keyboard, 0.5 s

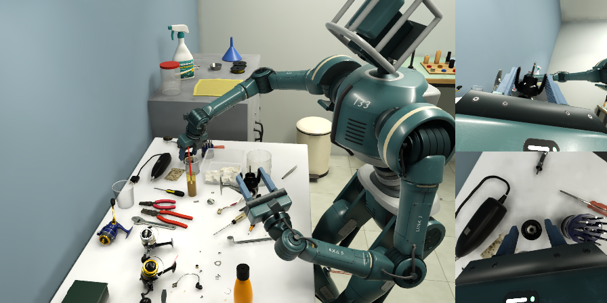R -177 822 1449, -28 90 33, 76 -1 65, 54. L 47 600 933, -42 -45 79, 90 -8 43, 56. Base. Camera 1609, -1 49 87, 100 2 0

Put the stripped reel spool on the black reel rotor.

R> x27 L> x9
